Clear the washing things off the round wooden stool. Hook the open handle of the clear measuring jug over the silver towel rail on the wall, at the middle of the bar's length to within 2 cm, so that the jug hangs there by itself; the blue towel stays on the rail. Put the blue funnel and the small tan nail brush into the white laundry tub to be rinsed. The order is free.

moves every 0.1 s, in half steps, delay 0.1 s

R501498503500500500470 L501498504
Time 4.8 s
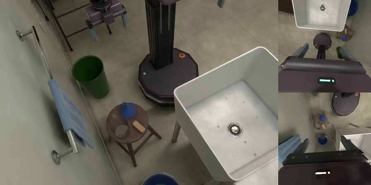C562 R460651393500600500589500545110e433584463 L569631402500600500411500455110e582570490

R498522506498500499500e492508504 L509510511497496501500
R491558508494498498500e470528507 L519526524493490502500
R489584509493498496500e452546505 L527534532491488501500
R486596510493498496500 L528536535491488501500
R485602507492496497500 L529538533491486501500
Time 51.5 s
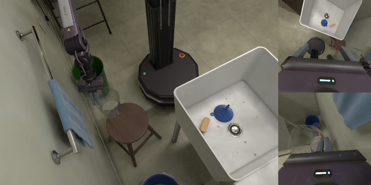C562 R429724357508585448401499484006e408632460 L587636421499598480427486433110e618556507

R517428506507468511500e499490504
R517428506507466511500
R520426505505466510500
R519428506505466510500
R519426506505466510500
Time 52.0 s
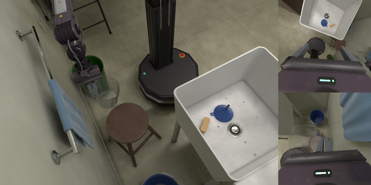C562 R433705358514589456412491454006e407628459 L587636421499598480427486433110e619556507

R517426506503468510500e500494481
R516426508503468510500e501496479
R516426508504466508500e501488473
R517426506504466508500e502470469 Le499498497
R519428506506466508500e503464467
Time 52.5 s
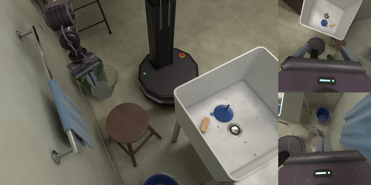C562 R437686359519592464432486428006e407623455 L587636421499598480427486433110e618556507

R519428506504466508500e507466467
R517428506504466506500e508466465
R514434507504470506500e508460469
R514442507502474505500e509450480
R513444506501474504500e511442485
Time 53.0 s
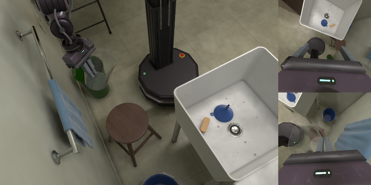C562 R442667360522594474458485410007e409612448 L587636421499598480427486433110e618556507

R512440508502472505500e515434486 L501498504
R514438507503472503500e520432484
R514440507503472503500e524434485
R514442507501472504500e527434488
R513450506501476503500e528438493
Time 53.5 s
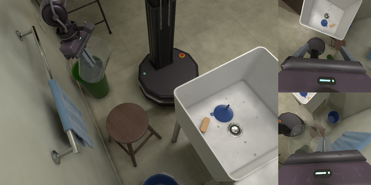C562 R445652361524596483484486402007e415594445 L587636421499598480427486433110e618556507

R509462505501484503500e527446494
R505478504499490502500e518468496
Re508488496
R501496504500500500500
hold
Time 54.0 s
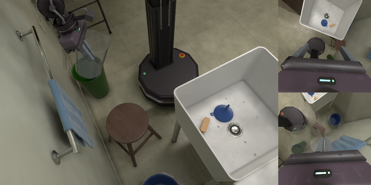C562 R447645361524596486495486401007e418586445 L587636421499598480427486433110e618556507

R497498503
R478492497499502502500e515476499
R454484486499502504500e530454498
R443482483500504506500e539446492
R439486479498504506500e540452488
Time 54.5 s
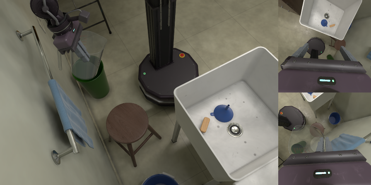C562 R440644359523596485494486401007e423579445 L587636421499598480427486433110e618556507

R443504481498502506500e525476483
R453526484e506502481
R464544488499502504500e491520482
R472556490496502505500
R477560492496500507500
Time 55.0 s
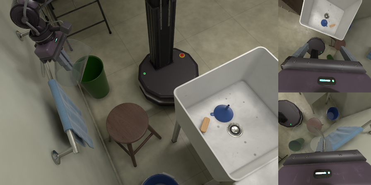C562 R426650353518597483493485401007e424579442 L587636421499598480427486433110e618556507

R480558495497500509500
R482554496496500511500
R483550494494500511500
R485544495494500511500
R486536497495500509500
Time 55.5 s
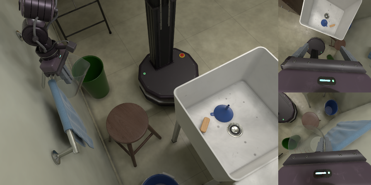C562 R421667350510597479494480402007e421585440 L587636421499598480427486433110e618556507

R490526499497500508500
R493520502497500508500
hold
R501500504
hold
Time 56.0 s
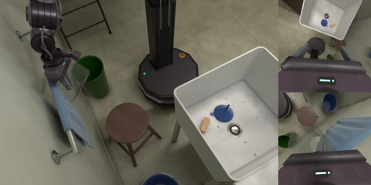C562 R419673349505597477496477403006e420587440 L587636421499598480427486433110e618556507

hold
hold
hold
R501496504
R500496506
hold
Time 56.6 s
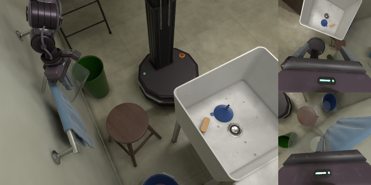C562 R418673349505597477496477403006e420587440 L587636421499598480427486433110e618556507

hold
hold
R501498504500500500534
hold
hold
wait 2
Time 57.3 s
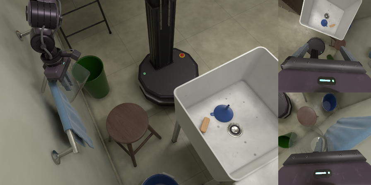C562 R418673350505597477496477403029e420587440 L587636421499598480427486433110e618556507

hold
hold
hold
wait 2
R502494505
R501470509
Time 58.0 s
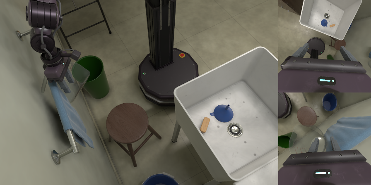C562 R418673350505597477496477403040e420586440 L587636421499598480427486433110e618556507

R501444517
R510424527
R524418536
R545438541
R562464540e498492531
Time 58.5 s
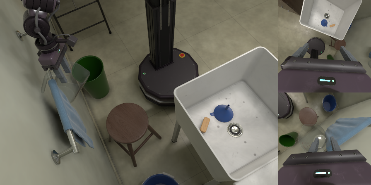C562 R422656355505597476496476403040e423578449 L587636421499598480427486433110e618556507

R556480534
R544484526
R525492515
R510496508500500500500
hold
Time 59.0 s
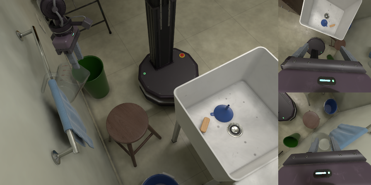C562 R433652362504597476496477403040e422578454 L587636421499598480427486433110e618556507

hold
hold
R501498503
hold
hold
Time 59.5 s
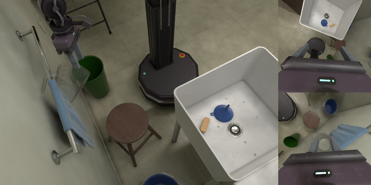C562 R433652362504597476496477403040e422578454 L587636421499598480427486433110e618556507

hold
hold
hold
hold
hold
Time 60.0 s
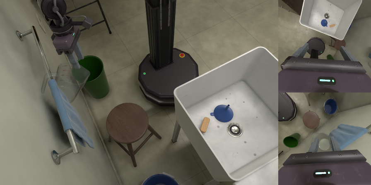C562 R433652362504597476496477403040e422578454 L587636421499598480427486433110e618556507

done
